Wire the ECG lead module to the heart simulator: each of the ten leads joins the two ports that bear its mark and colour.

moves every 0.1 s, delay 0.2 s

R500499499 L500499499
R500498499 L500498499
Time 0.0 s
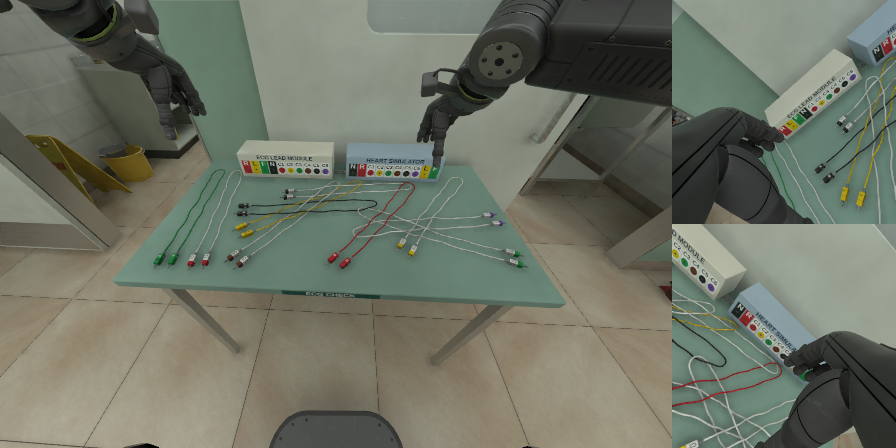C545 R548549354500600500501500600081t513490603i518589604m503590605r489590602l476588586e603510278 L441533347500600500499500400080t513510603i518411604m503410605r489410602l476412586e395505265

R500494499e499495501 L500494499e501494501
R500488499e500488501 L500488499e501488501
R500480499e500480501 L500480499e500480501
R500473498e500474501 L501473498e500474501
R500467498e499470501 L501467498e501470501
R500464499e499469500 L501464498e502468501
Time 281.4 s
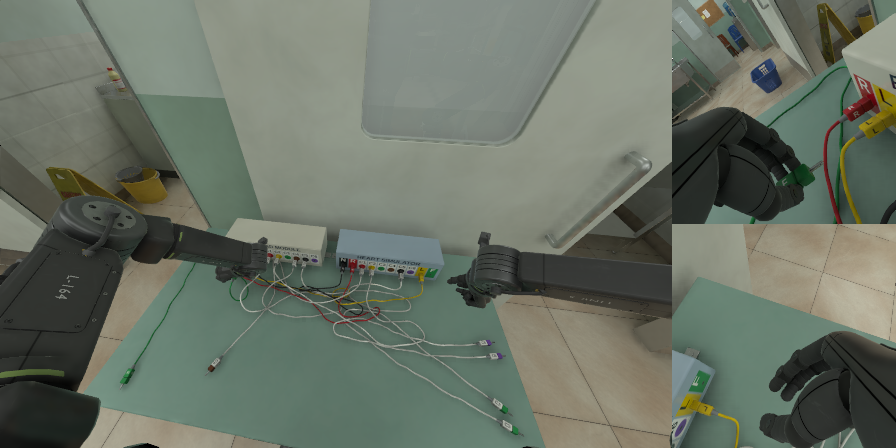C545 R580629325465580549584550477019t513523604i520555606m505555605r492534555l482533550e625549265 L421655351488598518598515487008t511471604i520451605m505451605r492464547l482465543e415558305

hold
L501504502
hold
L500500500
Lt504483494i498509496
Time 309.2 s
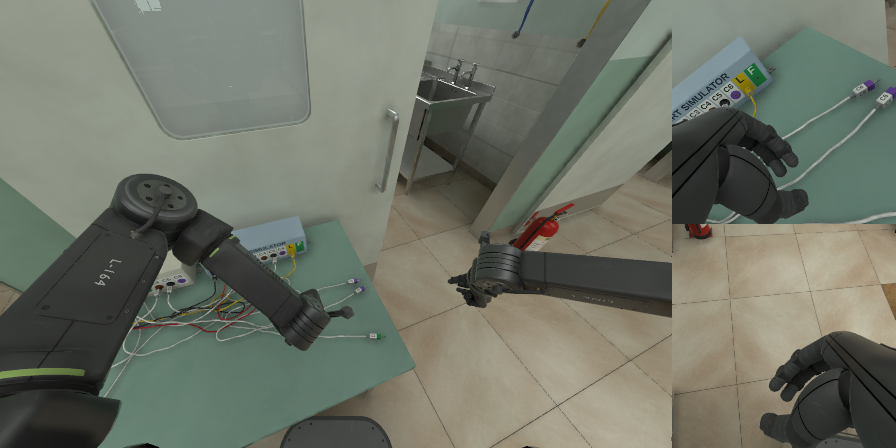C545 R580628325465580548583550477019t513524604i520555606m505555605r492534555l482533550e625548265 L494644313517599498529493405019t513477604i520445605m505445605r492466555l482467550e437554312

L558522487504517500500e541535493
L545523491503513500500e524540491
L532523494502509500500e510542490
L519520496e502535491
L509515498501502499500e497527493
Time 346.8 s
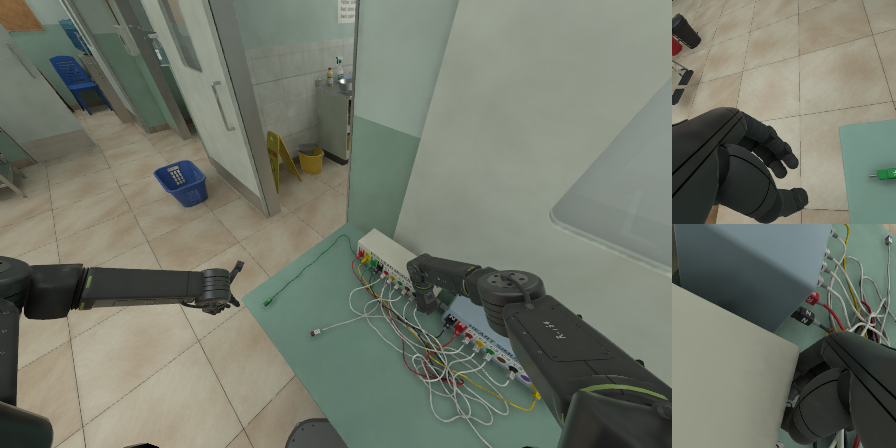C545 R580690343493595530548529418006t509531603i520548605m504551605r492536547l481535542e581592296 L426658328529595508593474474017t513476605i520446605m505446605r492467556l482467550e390562284

hold
R502499502t505524489i498486495m500486494
R501499500t500499500i500499500m500499500
R501499499501498499500i500501500m500501500
R500500497502496499500t500498500i499501499m500501499
R499500497502494499500t501498500i499501499m500501499
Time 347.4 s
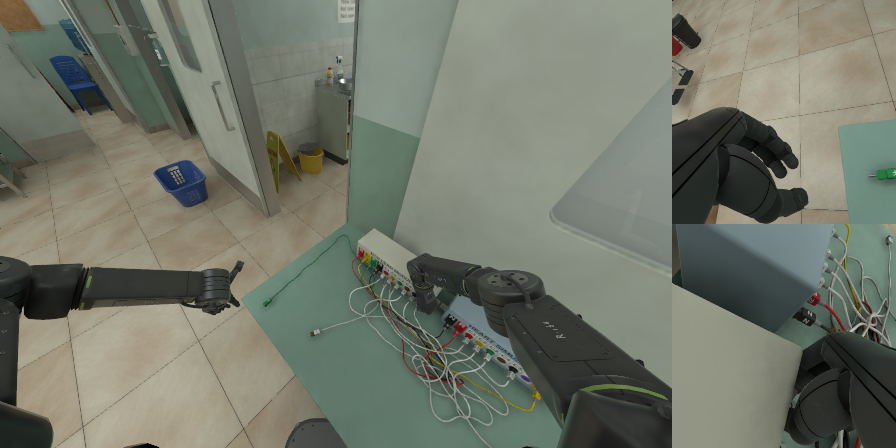C545 R580690343493595530548529418008t508530603i520550606m505553606r492536547l481535542e580592296 L426658327529595508593474474017t513476605i520446605m505446605r492467556l482467550e389562283

R499499496502494499500t501498500i499502500m500502500
R499495496501495499500t502494501i500505500m500504500r500498502l500499503
R498491494501496499500t503495501i500505500r500499502
R493483487501496499500i500503500m500501500r500498505l501498505
R485476479501496499500t502499501i500501500m501498500r500500504l500500503
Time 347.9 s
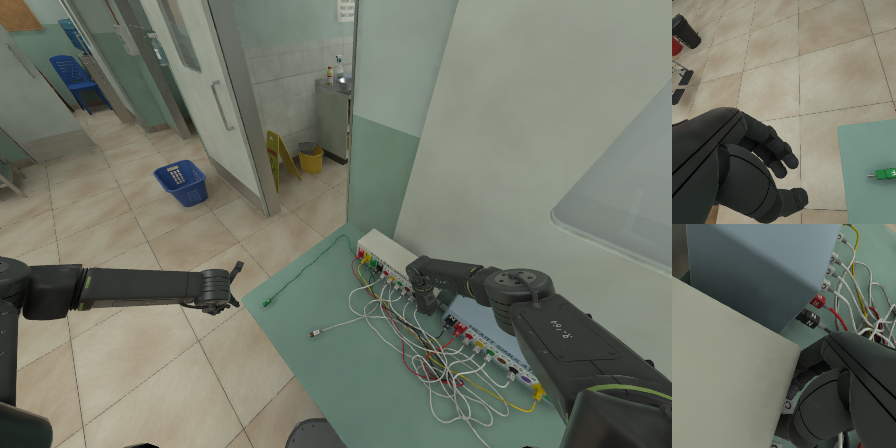C545 R579690342492595531554530422017t509526603i519554606m505556606r492535548l481535544e583590295 L425658327529595508593474474017t513476605i520446605m505446605r492467556l482467550e389562282

R474469471501496499500r500499503
R466468466r500500502l500500501
R467473469t501500500r500499503l501499503
R474480476e505486504
R484488485e501493503
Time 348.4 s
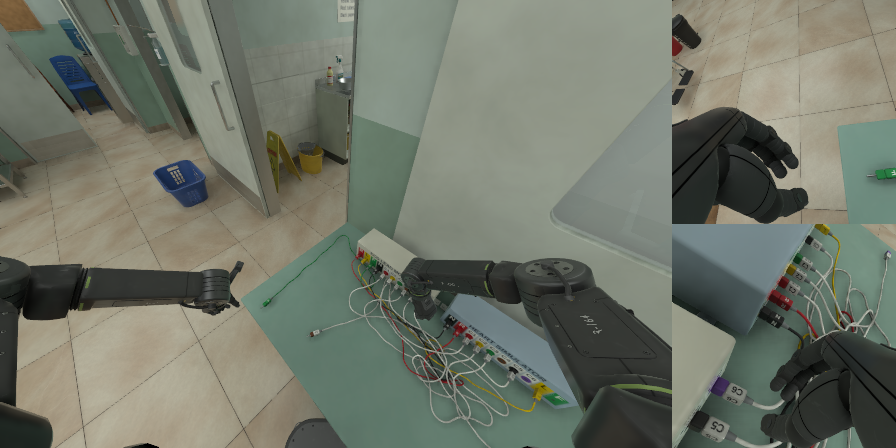C545 R571680333492594533558531425019t512524605i520556606m506555605r492534553l481534548e592582295 L425658327529595508593474474017t513476605i520446605m505446605r492467556l482467550e389562282

Re499496503
hold
R499499498
hold
hold
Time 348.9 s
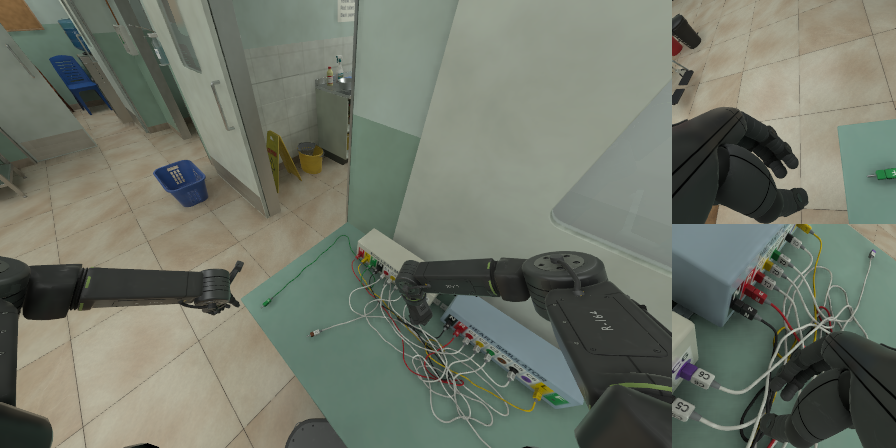C545 R566676329492594532559530425019t512523604i520556606m506555605r492534555l482533550e594578295 L425658327529595508593474474017t513476605i520446605m505446605r492467556l482467550e389562282

hold
R503499495500502500500
R506500489499504500500
R513500477499508499500
R520501465498511498500
R527501452497516498500
R532501443496519498500
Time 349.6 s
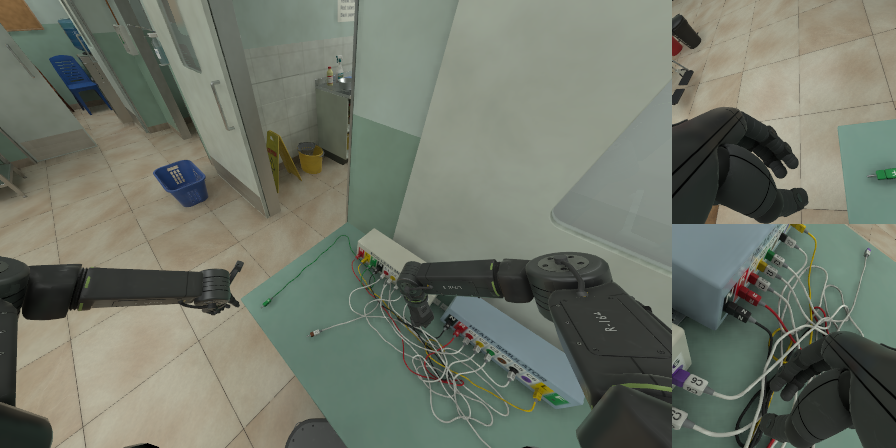C545 R568676325494595532555530422019t512523604i520556606m506555605r492534555l482533550e597578293 L425658327529595508593474474017t513476605i520446605m505446605r492467556l482467550e389562282

R536501438495522498500
R537501435495523498500
R538502433495523498500
R539502432494524498500e533492462
R539502432494524498500e531489462
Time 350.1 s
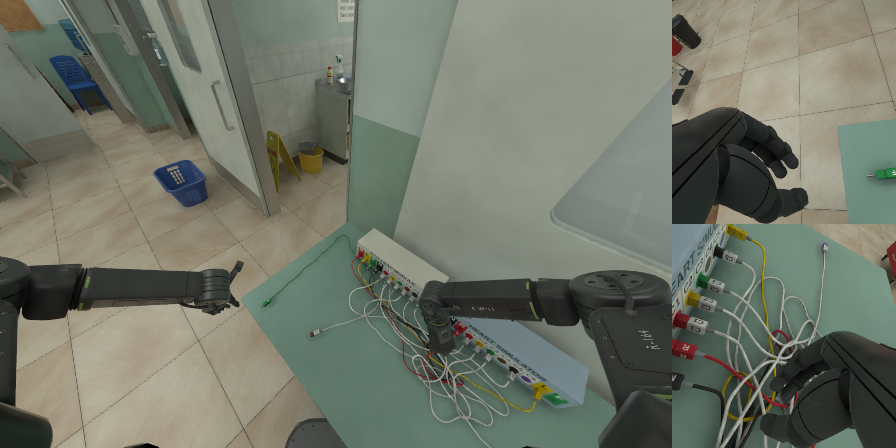C545 R579677306504596528536525410019t512523604i520556606m506555605r492534555l482533550e608577284 L425658327529595508593474474017t513476605i520446605m505446605r492467556l482467550e389562282

R538501432494524499500
R538501433494523499500
R538501433494523499500
R538502433494523500500
R539502432494524500500
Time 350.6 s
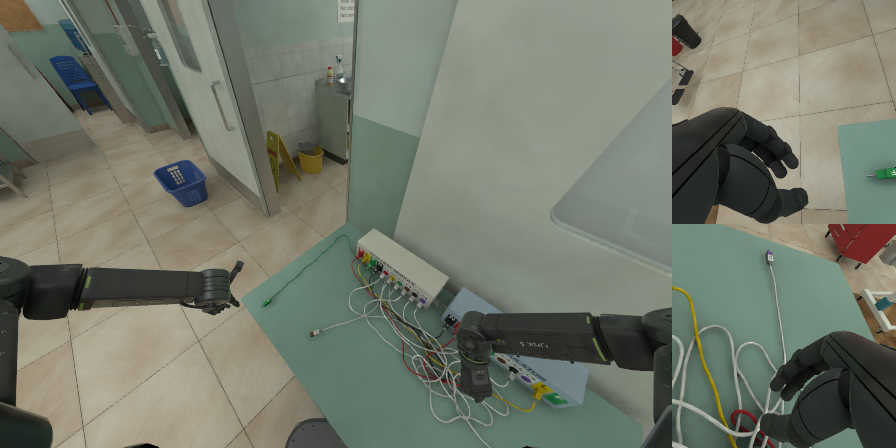C545 R594678280513597518507518402019t512523604i520556606m506555605r492534555l482533550e620573269 L425658327529595508593474474017t513476605i520446605m505446605r492467556l482467550e389562283

R539502432495524500500
R539501433495523500500
R540501433495523501500
R540501433495523501500
R540501433495524502500
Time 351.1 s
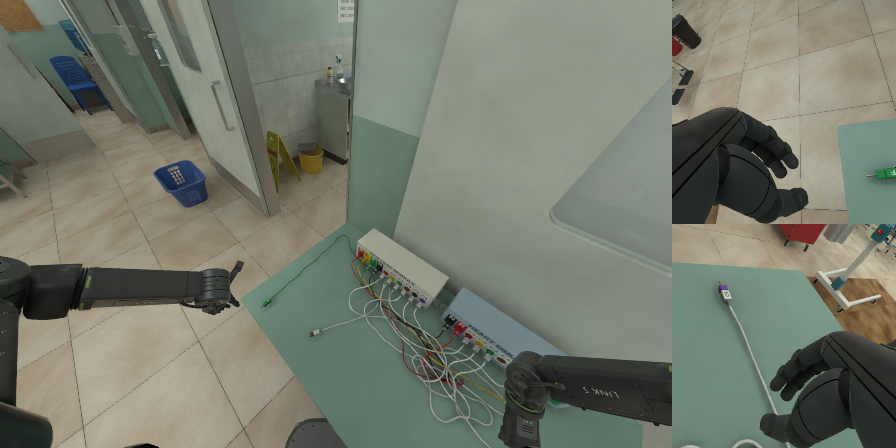C545 R609679254517598506476510404019t512523604i520556606m506555605r492534555l482533550e628568252 L425658327529595508593474474017t513476605i520446605m505446605r492467556l482467550e389562283

R539502434495523502500
R537505439495521502500
R534510446496518501500
R528515457497514501500
R521519469498510500500
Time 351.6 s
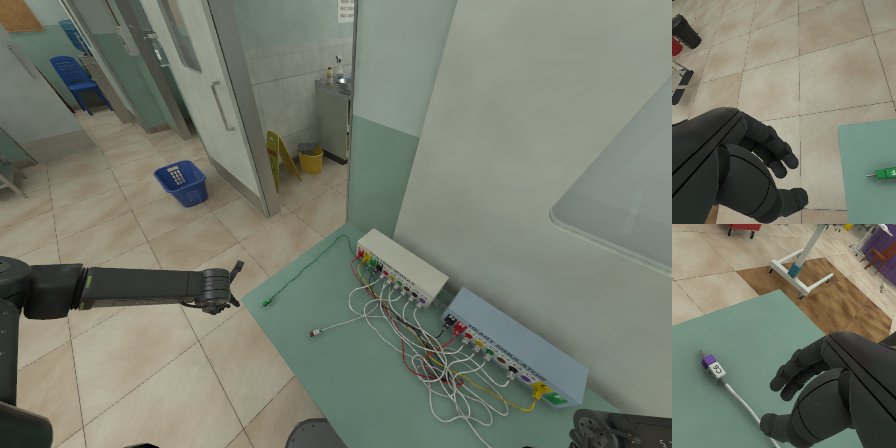C545 R623680228514599494447503415019t512523604i520556606m506555605r492534555l482533550e630564242 L425658327529595508593474474017t513476605i520446605m505446605r492467556l482467550e389562283

R513518480
R508514489
R503509494
R501504497
hold
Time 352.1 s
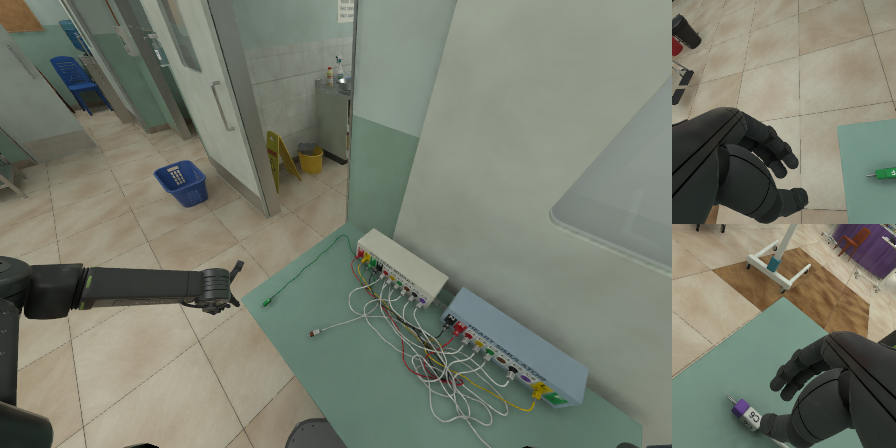C545 R632687216512599490436500423019t512523604i520556606m506555605r492534555l482533550e628572243 L425658327529595508593474474017t513476605i520446605m505446605r492467556l482467550e389562283

hold
hold
hold
hold
R498500500
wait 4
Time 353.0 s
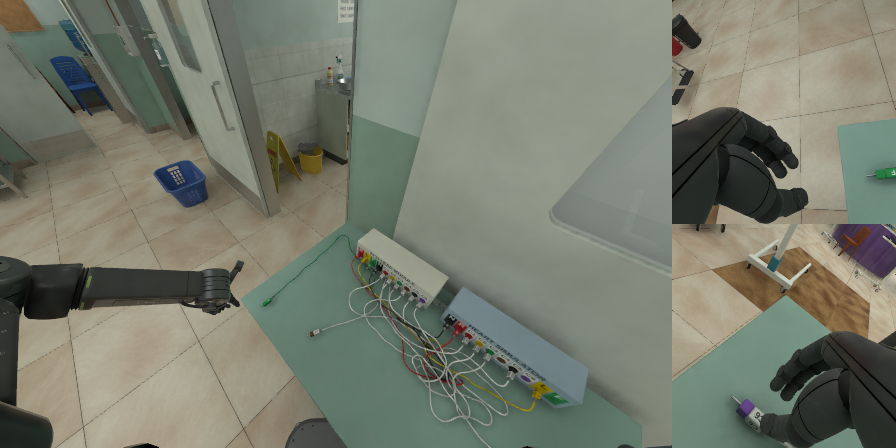C545 R632688216512599490436500423019t512523604i520556606m506555605r492534555l482533550e628572243 L425658327529595508593474474017t513476605i520446605m505446605r492467556l482467550e389562283

R499500500499502501500
R499500501497504502500
R499502502494508504500
R499503503492511506500
R500506502491511506500
R500509501493509505500
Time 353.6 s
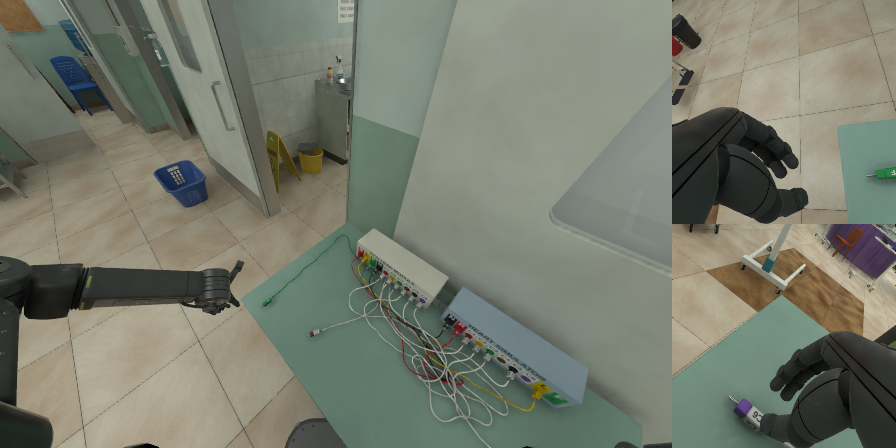C545 R631688216510599487434497425019t512523604i520556606m506555605r492534555l482533550e627574243 L425658327529595508593474474017t513476605i520446605m505446605r492467556l482467550e389562283

R502512497496506503500
R503515495
R504517495
R502518496500500500500
R501515497
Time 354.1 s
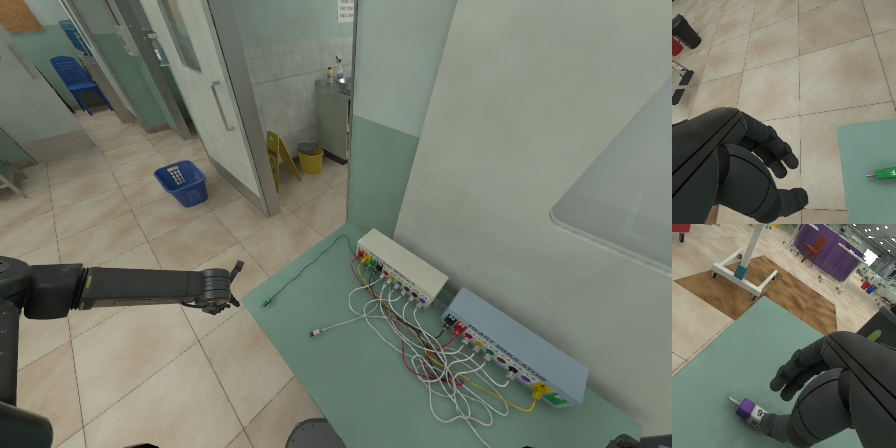C545 R632691216502597478426486434019t512523604i520556606m506555605r492534555l482533550e624583245 L425658327529595508593474474017t513476605i520446605m505446605r492467556l482467550e389562283

R500511498
hold
hold
hold
hold
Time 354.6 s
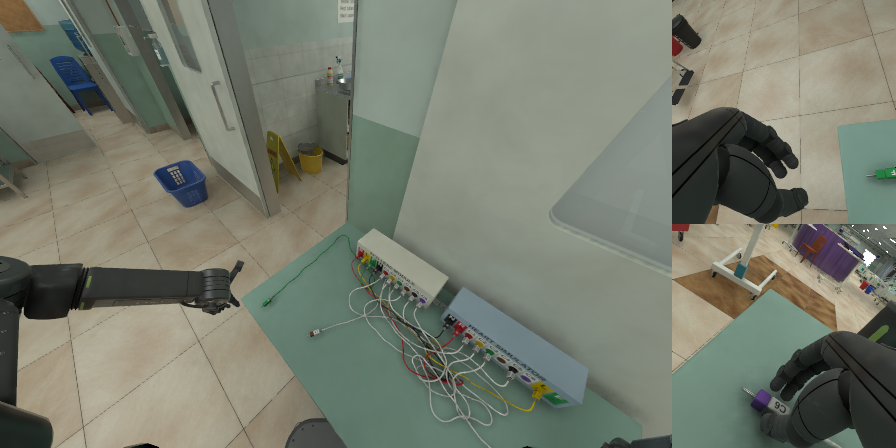C545 R633697215502597477426486434019t512523604i520556606m506555605r492534555l482533550e620590245 L425658327529595508593474474017t513476605i520446605m505446605r492467556l482467550e389562283

Rt500503500i500497500m500497500
Rt500505500i500494500m500495500
Rm500495500
Rt500505500i500494500m500494500
Rt501500500i500497500m500494500
Rt500504499i500497499m500498499
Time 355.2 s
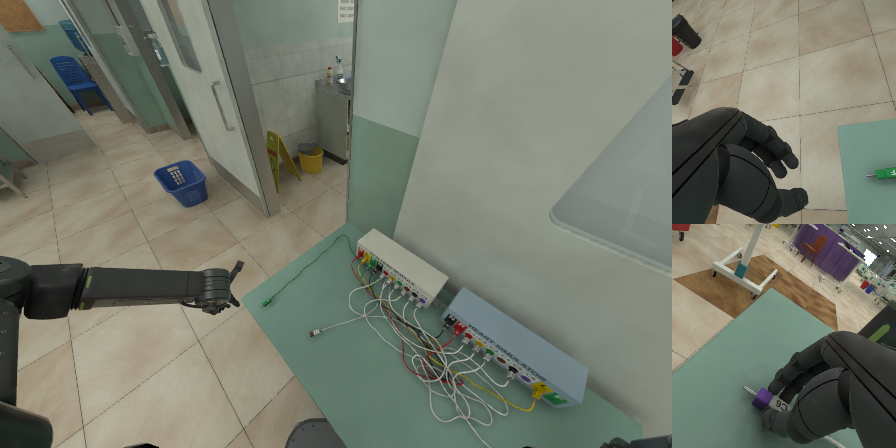C545 R633697215502597477426486434012t512527605i520551606m506551606r492534555l482533550e620590245 L425658327529595508593474474017t513476605i520446605m505446605r492467556l482467550e389562283

Rt501511496i499495497m499496497r500500499l500500498
Rt502519493i499493497m499494496r500500497
Rt502520493i499492497m499493496l501500498
Rt502518493l501500498
Rt502517494i498491497m499492496r500500498
